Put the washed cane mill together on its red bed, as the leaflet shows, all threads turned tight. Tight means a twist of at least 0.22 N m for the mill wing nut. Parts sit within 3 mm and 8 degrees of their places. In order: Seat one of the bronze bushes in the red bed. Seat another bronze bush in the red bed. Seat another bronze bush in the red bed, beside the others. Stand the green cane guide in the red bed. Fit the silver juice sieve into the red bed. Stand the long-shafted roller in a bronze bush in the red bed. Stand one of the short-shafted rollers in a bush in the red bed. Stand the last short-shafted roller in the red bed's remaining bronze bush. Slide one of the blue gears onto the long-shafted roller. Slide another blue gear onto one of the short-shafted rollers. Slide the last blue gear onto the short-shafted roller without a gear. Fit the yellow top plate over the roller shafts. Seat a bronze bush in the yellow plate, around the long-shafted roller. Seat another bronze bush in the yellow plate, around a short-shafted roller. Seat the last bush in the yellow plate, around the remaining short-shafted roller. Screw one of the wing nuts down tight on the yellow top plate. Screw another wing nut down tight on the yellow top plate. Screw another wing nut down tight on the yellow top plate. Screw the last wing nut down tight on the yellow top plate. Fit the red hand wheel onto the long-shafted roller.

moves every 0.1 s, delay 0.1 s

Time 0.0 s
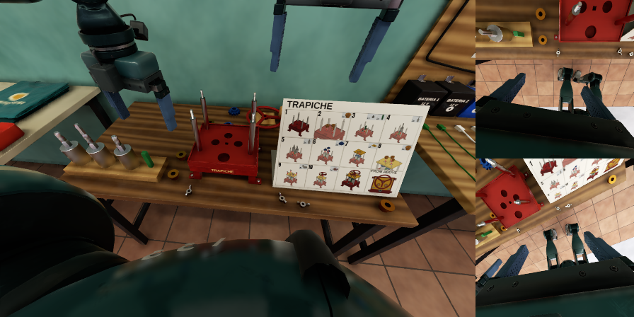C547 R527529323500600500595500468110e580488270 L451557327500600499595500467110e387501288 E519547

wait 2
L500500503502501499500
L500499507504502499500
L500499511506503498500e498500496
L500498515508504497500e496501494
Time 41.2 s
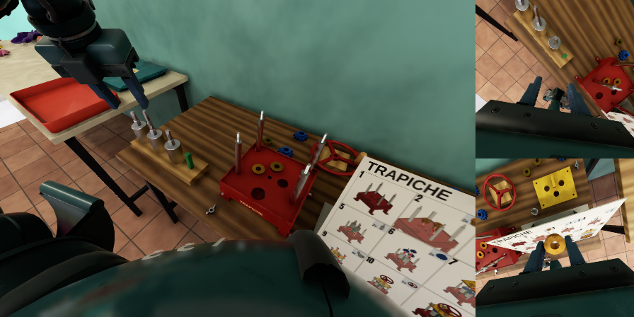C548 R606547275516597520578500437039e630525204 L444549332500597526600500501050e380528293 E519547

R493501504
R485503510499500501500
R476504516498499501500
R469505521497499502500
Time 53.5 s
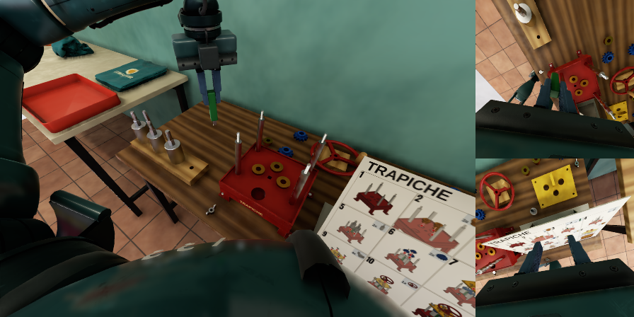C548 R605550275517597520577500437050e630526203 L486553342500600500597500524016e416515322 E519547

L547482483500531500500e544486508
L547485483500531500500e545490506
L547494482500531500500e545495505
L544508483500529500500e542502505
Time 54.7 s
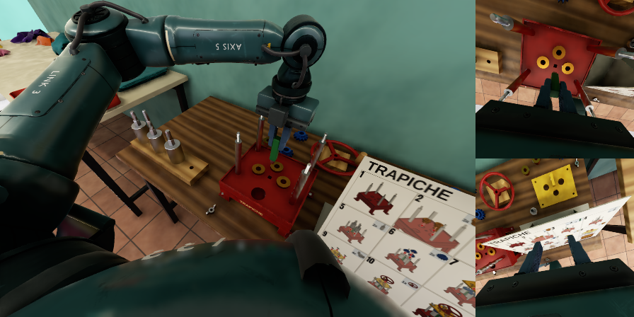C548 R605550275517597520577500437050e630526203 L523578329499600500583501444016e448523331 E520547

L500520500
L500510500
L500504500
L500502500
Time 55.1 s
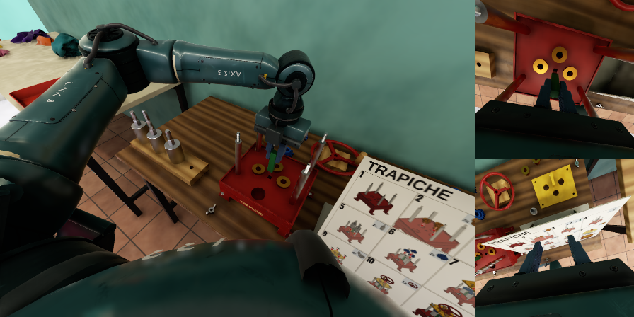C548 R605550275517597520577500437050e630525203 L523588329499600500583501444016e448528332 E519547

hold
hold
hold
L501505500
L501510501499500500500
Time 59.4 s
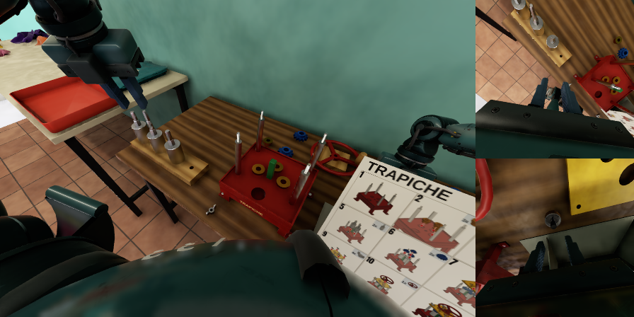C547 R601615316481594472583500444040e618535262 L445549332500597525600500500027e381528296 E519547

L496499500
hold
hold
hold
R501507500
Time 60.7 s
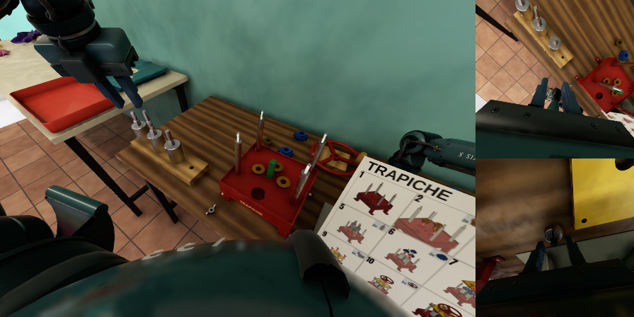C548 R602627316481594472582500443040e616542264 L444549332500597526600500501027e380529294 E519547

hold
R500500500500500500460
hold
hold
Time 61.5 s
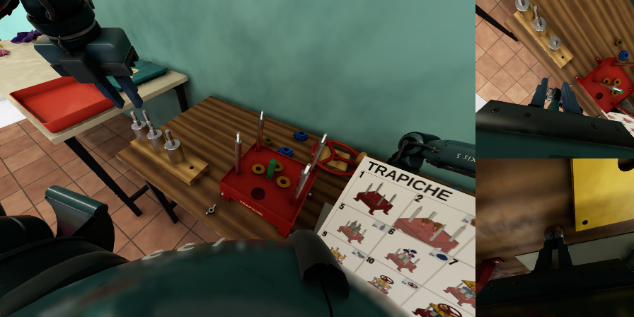C548 R602627317481594472583500443013e616542265 L444549332500597526600500501027e380529294 E519547

hold
R500491500
R499481500e503487497
R498468500e503479497
R496459500
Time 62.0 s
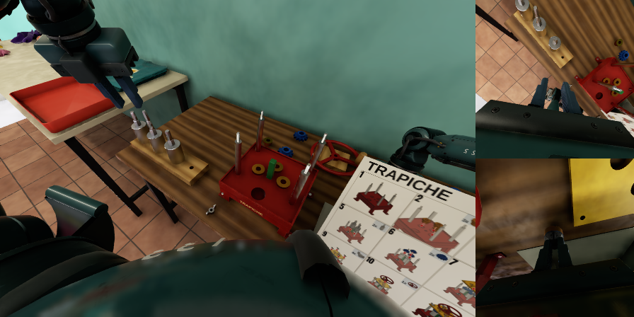C547 R602622317481594472583500444013e616540264 L444549332500597526600500501027e380529294 E519547

R490453500
R483451500
R476453500
R469456500
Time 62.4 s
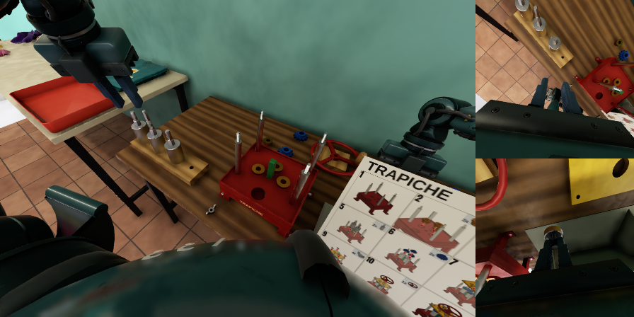C547 R597601317481594472583500444013e618529261 L444549332500597526600500501027e380529294 E519547

R463462499
R458466499e491480505
R456469500e488480508
R454470500e487482509
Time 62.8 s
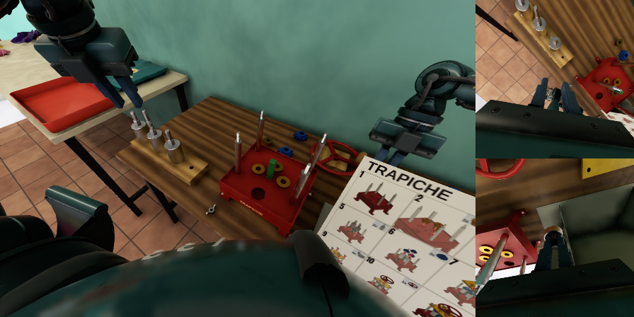C547 R580585316481594472583500444013e616520261 L444549332500597526600500501027e380529294 E519547

R454471500e486484510
R455471499e484483511
R455471499e482483511
R454470500e479483512
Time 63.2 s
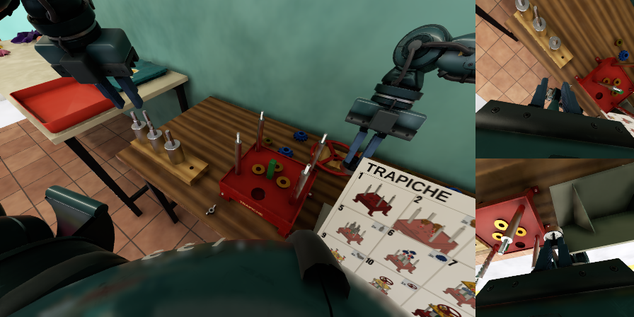C548 R560573315481594472583499444013e609513266 L444549332500597526600500501027e380529294 E519547

R454471500e477484512
R454470500500500501500e476484512
R455471499e474484511
R454471499
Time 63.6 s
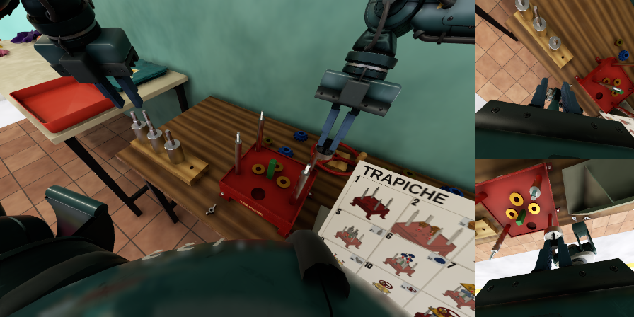C548 R540560315481594472583500444013e599506271 L444549332500597526600500501027e380529294 E520547

R453474500
R452479500
R455499499
R462521499e477503513
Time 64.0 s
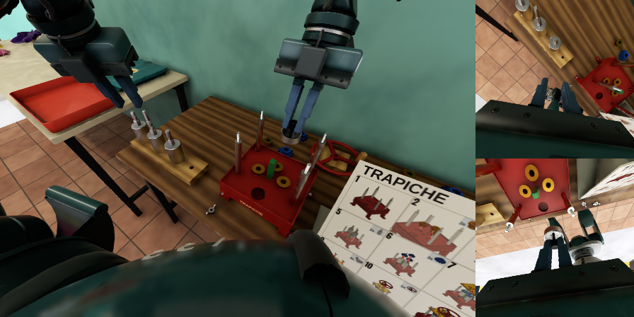C547 R520550315481594471583500444013e586500276 L444549332500597526600500501027e381529294 E519547

R477540500
R490550500
R498554500501500500500
R500554500e502521509
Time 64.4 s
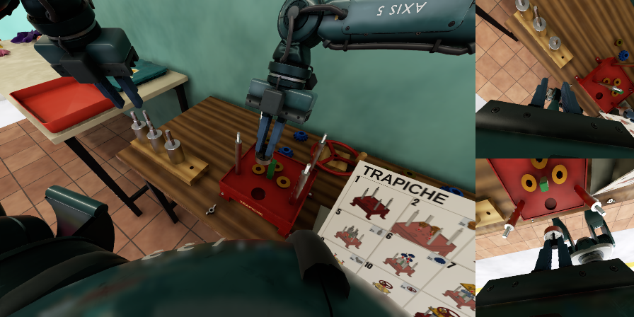C548 R511568314481594471583500444013e580505282 L444549332500597526600500501027e380529294 E520547

R500553500e499521509
R500549500e498521509
R501540499
R501530499
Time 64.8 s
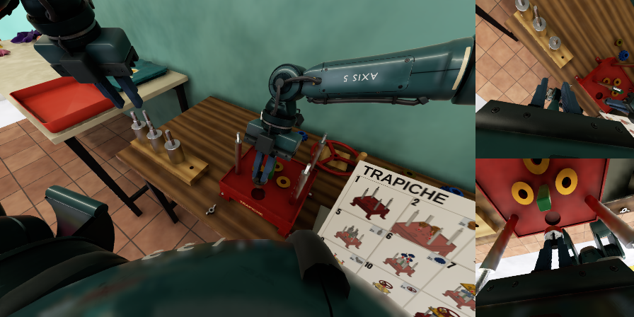C548 R511590314481594472583500444013e580515286 L444549332500597526600500501027e380529294 E520547

R500519500 L500500500
R500510501
R500505500
hold
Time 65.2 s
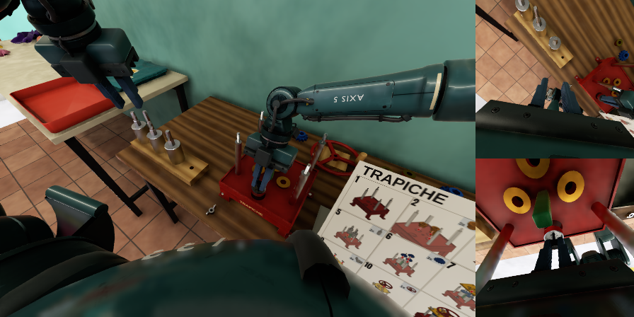C548 R511597314481594472583500444013e579520288 L444549332500597526600500501027e380529294 E519547

hold
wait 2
R501503500501500498500
R501507500502500497500
R501508499502500497500
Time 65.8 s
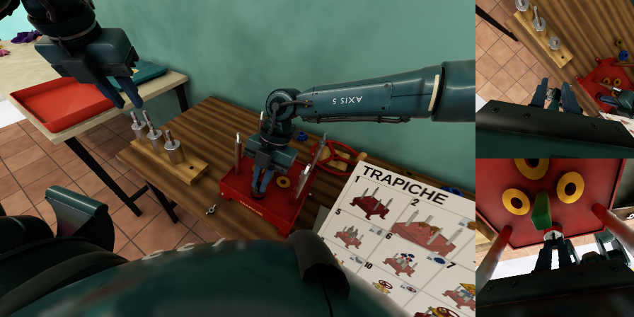C547 R511599314482595473583500444013e579520288 L444549332500597526600500501027e380529294 E519547

R501508499502500497500
R500508500
R500506500
R500503500
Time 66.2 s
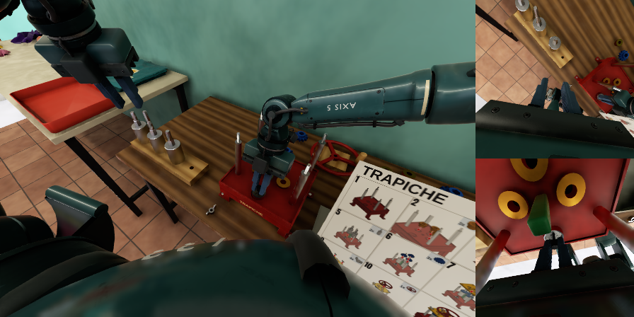C547 R512602314485596475583498444013e578520289 L444549332500597526600500501027e380529294 E519547

R500501500
hold
hold
R500503500
R500507500
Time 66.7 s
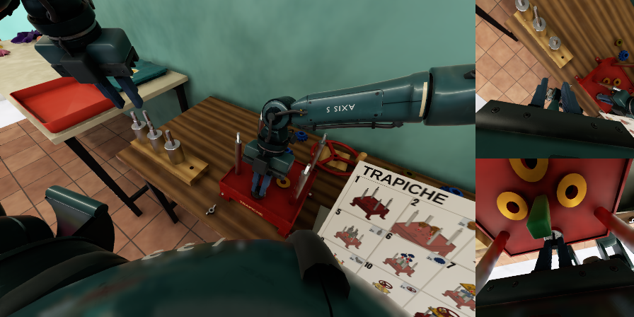C548 R512603314485596475583498444013e577520289 L444549332500597526600500501027e380529294 E519547

R500509500
R500507500500500500511
R501504500
hold
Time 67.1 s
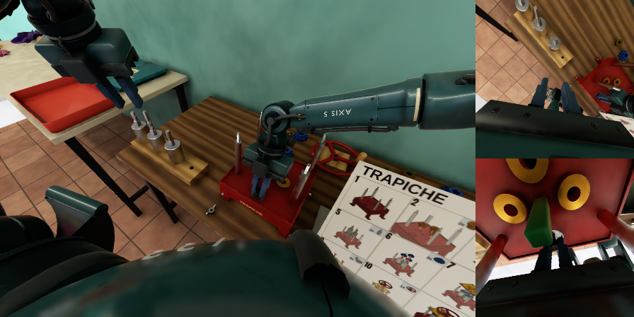C547 R512606314485596475583498444018e577522289 L444549332500597526600500501027e380529294 E519547

R500501500
hold
hold
R500491500 L496504507499498500515
R500480500e500485496 L492508516498496499500
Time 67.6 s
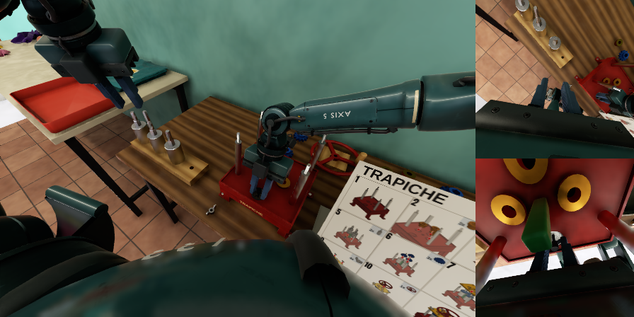C548 R512606314485596475583498444024e577522289 L443549332500597526600500501027e380529294 E520547

R500467501 L487512526496493498500
R500457500 L483515534495491498500
R500450500 L480519539494490498500
R502447499 L478521542493489498500
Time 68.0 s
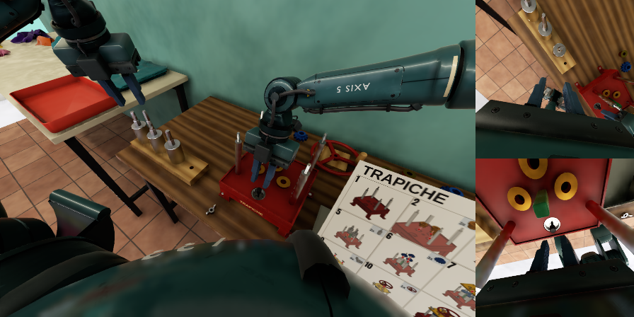C548 R512590314485596475583498444024e578514287 L437555344500598519599498513039e380531294 E520547

R508447497501500499500e507472485 L477521544493488498500e507497511
R516450493502500498500e512470480 L477521544494488499500
R527458488503501497500e521473475 L477519544494488499500
R537467484504501496500e529477470 L479520542494489499500
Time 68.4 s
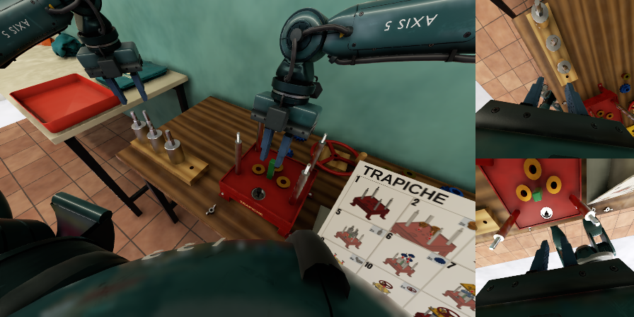C547 R517568312487597478582498444024e582503280 L427564363500600508595497530042e384530299 E519547

R544478481505501496500e534482466 L482517536495491500500
R548486480506501495500 L486515529496492500500
R550491479506501495500 L491517518498495500500
R551493478506501495500 L495519510500497500500
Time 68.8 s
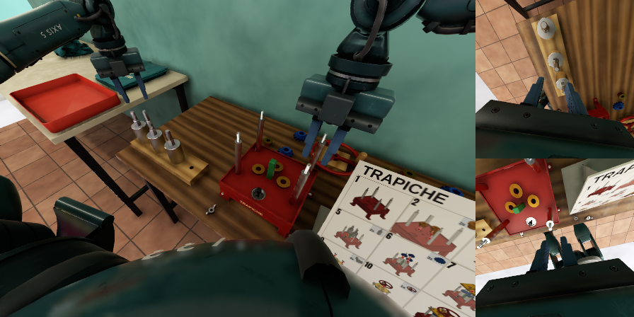C547 R536559304493599487581498442024e596495266 L420571377501600500590500543042e391530308 E519547

R551494478507501495500e534498455 L498515505
R550494479507501494500 L500509502
R551494479506502494500 L501505500
R551495478506502495500
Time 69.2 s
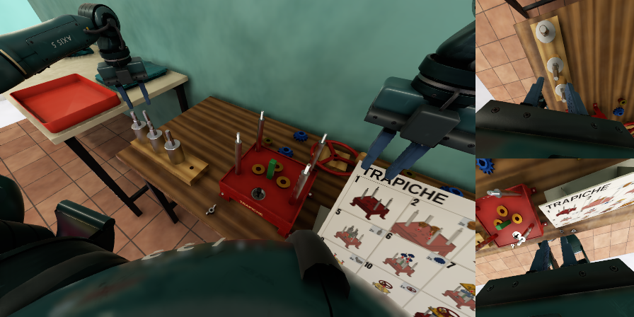C547 R558556295501600498580498440024e611494247 L419577378500600500590500544042e391531309 E519547

R551494478507501495500e526518450
R551494479507501494500e522521450 L500500500
R551494479506501494500e519526452
R550494479506501495500e517532454
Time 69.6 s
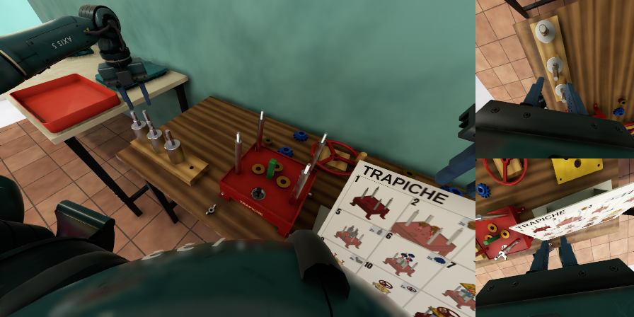C547 R580553286508599509579499438024e623502225 L419578378500600500590499544042e391531309 E519547

R547494481506501495500
R543495483505501495500
R533496487504501496500
R524497491503501497500
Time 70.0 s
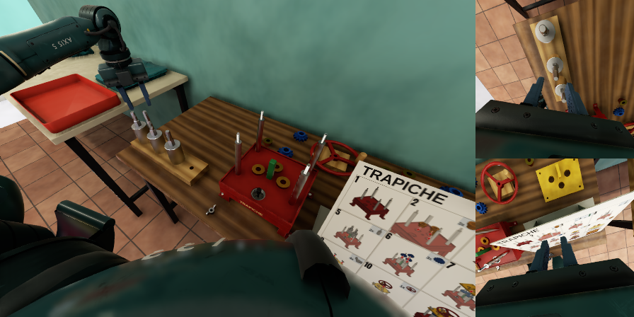C547 R599551278514597517578500437024e629517208 L419578378500600500590499544042e391531309 E519547

R515498494
R509499496501500499500
R505499499
R502500500
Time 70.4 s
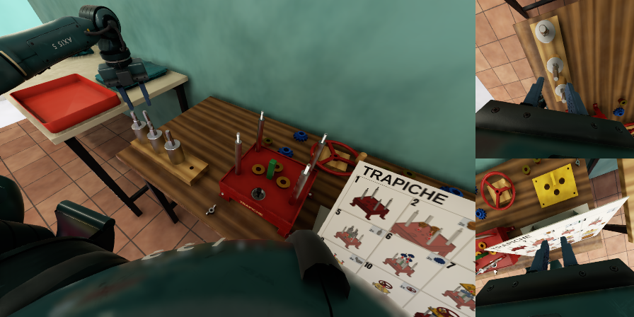C548 R605550275516597520577500437024e630524202 L419578378500600500590499544042e391531309 E520547

hold
hold
L500509502
L500518503499499500500
L500525502
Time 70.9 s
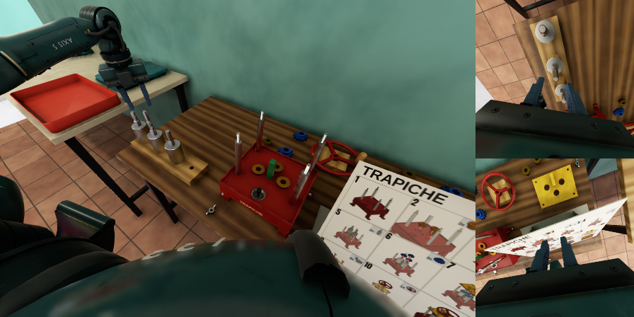C547 R605550275516597520577500437024e630524202 L419579379501600501590499544042e391532309 E519547

L500527501
L500528500
L500527500
L500525500
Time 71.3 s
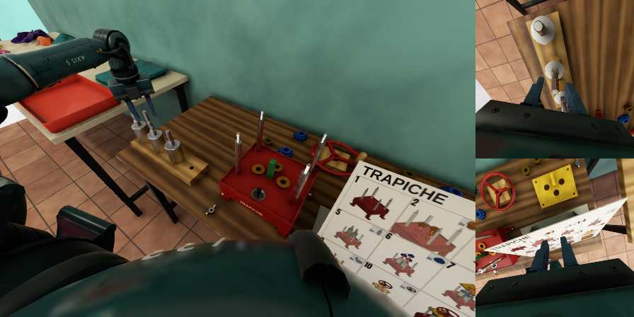C547 R605550275516597520577500437024e630524202 L419590379500600499589500545042e392535309 E519547

L500521500
L500515500
L500509500
L500504500
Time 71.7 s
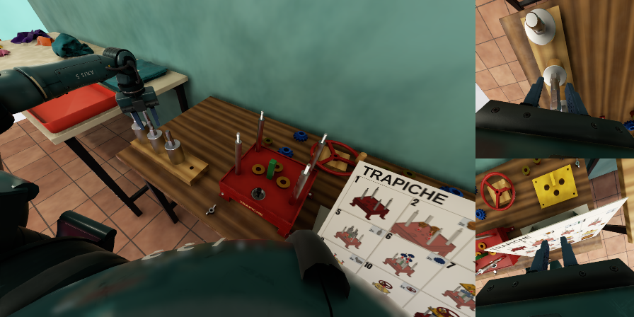C548 R605550275516597520577500437024e630524202 L419600379500600499589500545042e392537309 E519547

hold
hold
L500500500501500500460
L500500500501500500460
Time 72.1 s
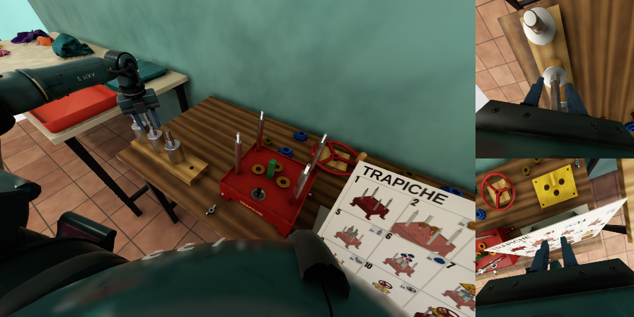C548 R605550275516597520577500437024e630524202 L419601379500600500589500545042e392538310 E519547

L500500500500500500460
hold
hold
L500500500500500500463
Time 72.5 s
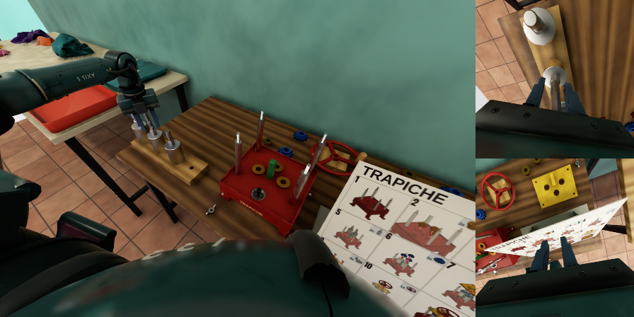C548 R605550275516597520577500437024e630524202 L419601379500600500589500545033e392538309 E519547

hold
hold
hold
hold
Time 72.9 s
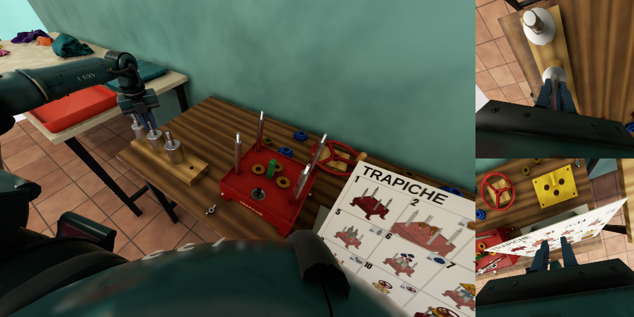C548 R605550275516597520577500437024e630524202 L419601379500600500589500545016e392538309 E519547

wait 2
L500492500
L500484500
L500472500
L502460500
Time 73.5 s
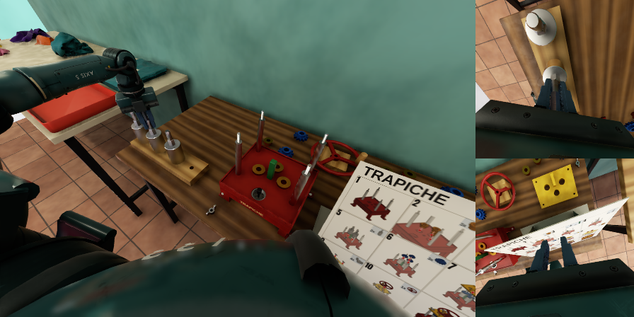C548 R605550275516597520577500437024e630524202 L419599378500600499589500545015e392537309 E520547

L502451500
L501440500e503483501
L502437499501501500500e504480501
L506439497501502500500e506482503
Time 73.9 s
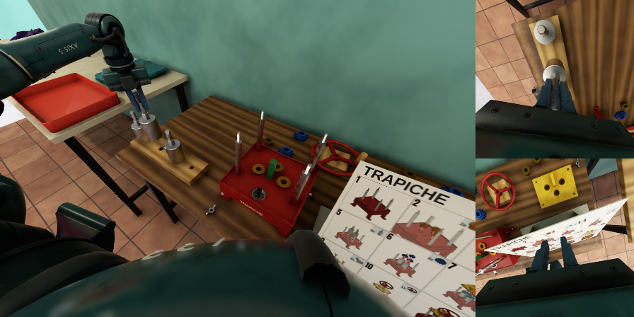C548 R605550275516597520577500437024e630524202 L419578379500600500589500545015e392532309 E520547

L516446493500504500500e508484504
L527453490501507499500e508486504
L539470485501510499500e508488505
L547476482501513500500
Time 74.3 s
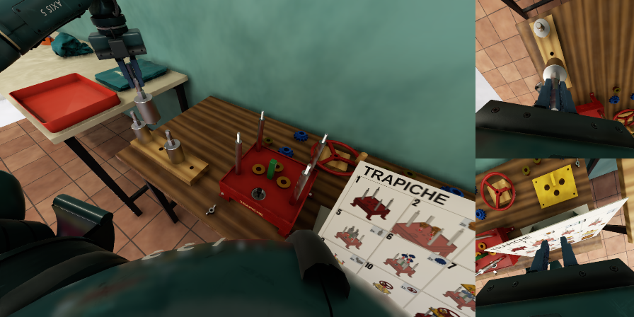C548 R605550275516597520577500437024e630524202 L427559376500600500593500538015e395526311 E519547

L550485480500514500500
L551490481500514500500
L551497480500514500500
L551497481500514500500
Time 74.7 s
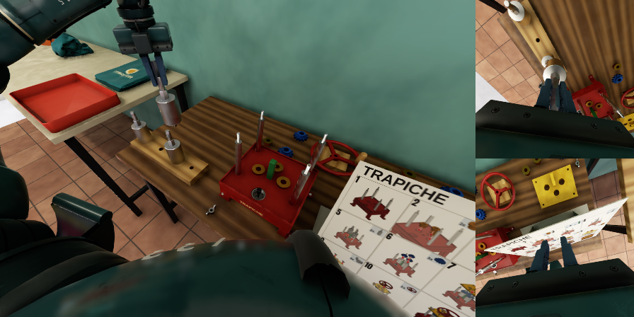C548 R605550275516597520577500437024e630524202 L449556368500600500598500518015e399523314 E519547

L551495480500514500500e521491512
L550495480500514500500e523491512
L550495480500514500500e526493513
L550496481500514500500e529492513
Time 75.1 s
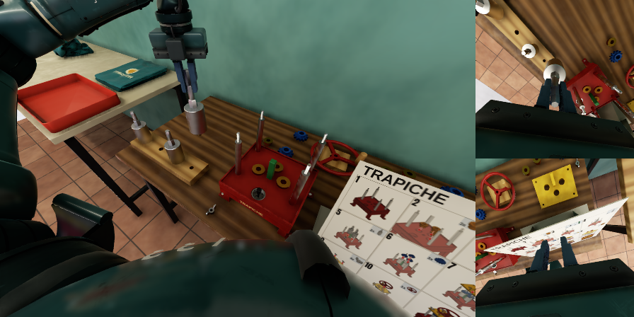C548 R605550275516597520577500437024e630524202 L470556360500600500600500497015e408521319 E519547

L551496481500514500500e532492513
L550496481500513500500e534493512
L550495480500514501500e538493511
L550495480500514501500e540494509
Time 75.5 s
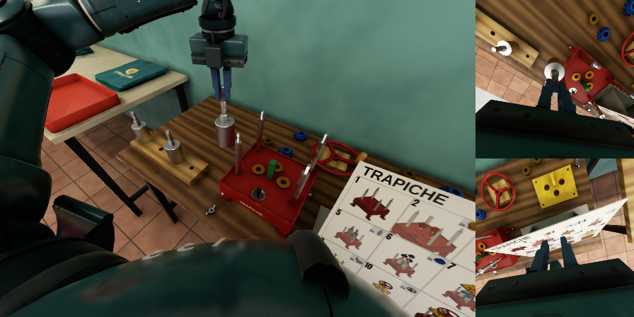C548 R605550275516597520577500437024e630524202 L492557352500600500597500476012e422519325 E520547

L550495480500514500500e541494507
L549496481500513500500e541494504
L547496482500513500500e541495502
L544498483500512500500e539496500
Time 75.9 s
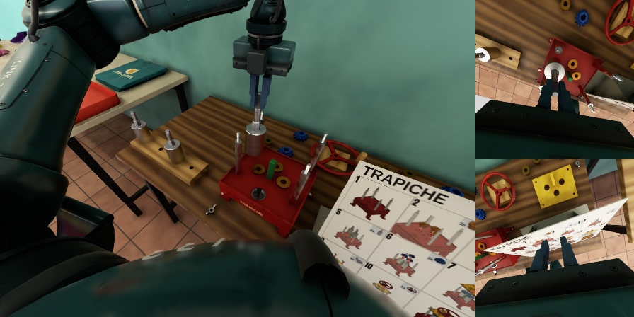C548 R605550275516597520577500437024e630524202 L514557344499600499590500457012e439516329 E520547

L537505485500510500500e532500499
L528514489501508500500e525506500
L516520494501505500500e514511502
L506520497500502500500e505509502
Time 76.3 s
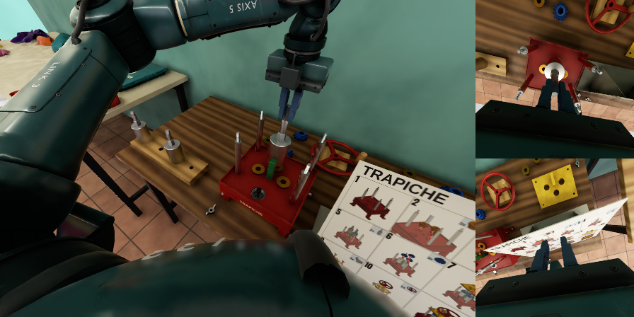C548 R605550275516597520577500437024e630524202 L529563338500600500583500444012e454518329 E520547

L500513499e501505501
L499504499e499501500
L500499499
hold
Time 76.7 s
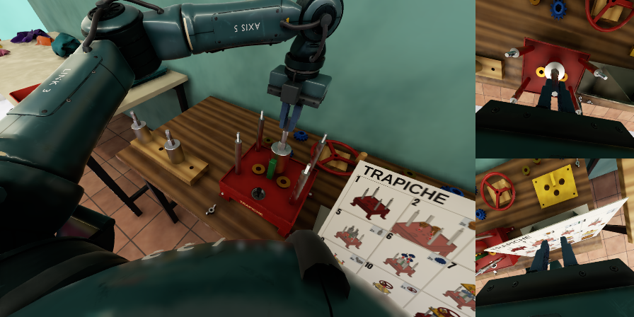C548 R605550275516597520577500437024e630524202 L529569338500600500583500444012e455521330 E519547

hold
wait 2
L500504499500499500500
L501509498
L501514498
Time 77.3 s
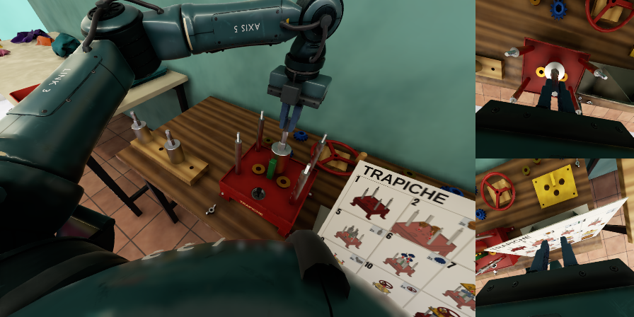C547 R605550275516597520577500437024e630524202 L529569338500600500583501444012e455521330 E519547

L501518499499499500500
L501519499
L500518499
hold
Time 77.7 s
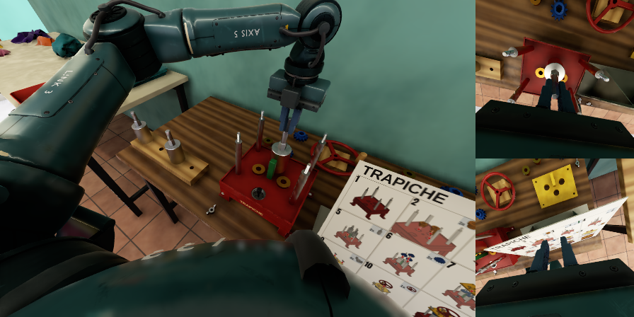C547 R605550275516597520577500437024e630524203 L530571338500600501584501445012e455522330 E519547

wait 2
L501512498
L501508498
L501504498
L500500498
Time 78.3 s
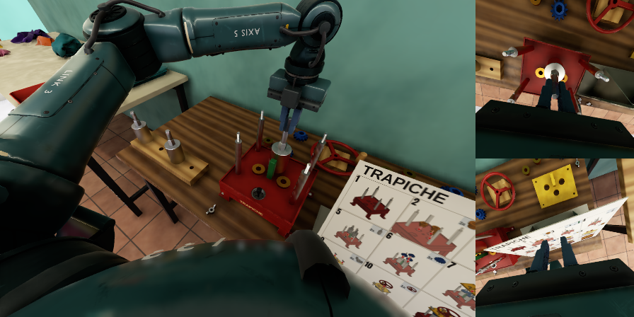C547 R605550275516597520577500437024e630524202 L530571338500600501584501445012e455521330 E519547

L500498498
L500496498
hold
L501495499
hold
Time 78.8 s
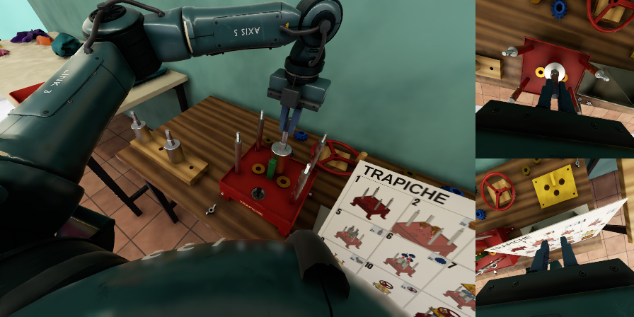C548 R605550275516597520577500437024e630524202 L529570338499600500584501445012e455521330 E519547

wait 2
L500497500
L500502500500499500514
L500503500
hold
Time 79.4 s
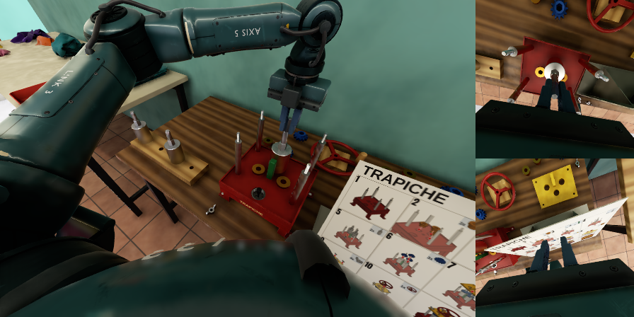C547 R605550275516597520577500437024e630524202 L530571338499600500584501446017e455522330 E520547

hold
L500501500
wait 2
L500491500
L499481500
